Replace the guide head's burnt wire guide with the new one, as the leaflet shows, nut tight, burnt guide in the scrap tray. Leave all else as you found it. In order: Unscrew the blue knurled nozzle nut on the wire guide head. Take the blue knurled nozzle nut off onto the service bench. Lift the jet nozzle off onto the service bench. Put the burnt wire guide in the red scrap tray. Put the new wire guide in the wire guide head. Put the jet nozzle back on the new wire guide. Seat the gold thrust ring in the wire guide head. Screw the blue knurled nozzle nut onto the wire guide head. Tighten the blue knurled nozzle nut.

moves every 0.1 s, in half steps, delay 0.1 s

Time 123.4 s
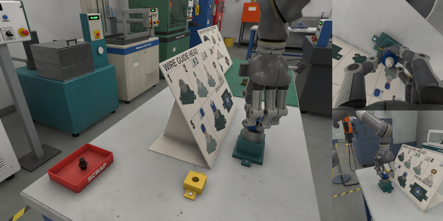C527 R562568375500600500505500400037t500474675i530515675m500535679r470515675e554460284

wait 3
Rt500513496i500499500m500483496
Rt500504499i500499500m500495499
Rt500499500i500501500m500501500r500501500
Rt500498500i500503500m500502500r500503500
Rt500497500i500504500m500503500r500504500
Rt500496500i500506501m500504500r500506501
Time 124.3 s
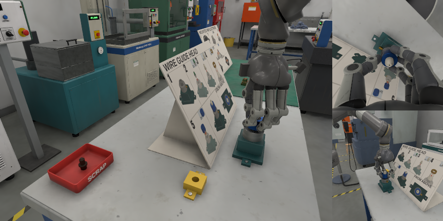C527 R562568375500600500509500400041t500472675i530516675m500536679r470516675e555460284

R500500500t500486500i500519502m500511499r500519502
Rt500483500i500523502m500511499r500523503
Rt500487500i500519502m500506499r500519502
Rm500499500r500511501
Ri500505500m500496499
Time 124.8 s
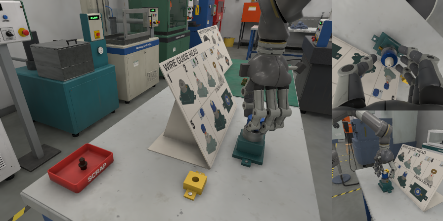C527 R562568375500600500509500400067t500457676i530539678m500547678r470538678e555460284

Ri500502500m500497500
R500496500
R500486500
R500474500r500501500
R500458500
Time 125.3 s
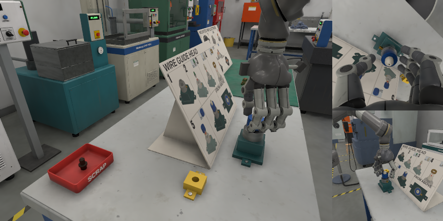C527 R562566375500600500509500400066t500455676i530543678m500544678r470543678e555459284

R504446498500498500500
R513438489500488500500
R526436481500478500500
R535438472500474500500
R540444468500474500500
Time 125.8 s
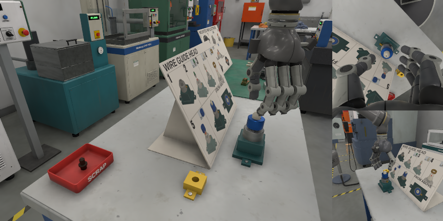C527 R565551373500600500518500402066t500454676i530543678m500544678r470543678e563447280

R532454475498478499500
R518466485499484497500
R508482495499492497500
hold
R500500500
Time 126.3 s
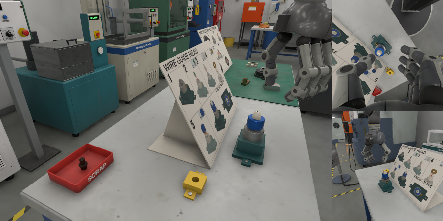C527 R572540367500600500534501406066t500454676i530543678m500544678r470543678e574437274

hold
hold
hold
hold
hold
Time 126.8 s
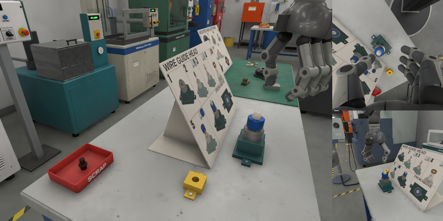C527 R572540367500600500534500406066t500454676i530543678m500544678r470543678e574437274

hold
hold
hold
hold
hold
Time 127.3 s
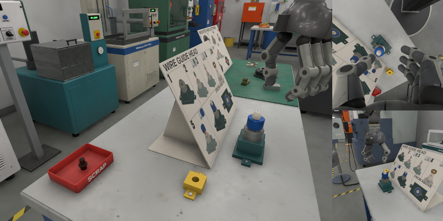C527 R572540367500600500534500406066t500454676i530543678m500544678r470543678e573437274

done
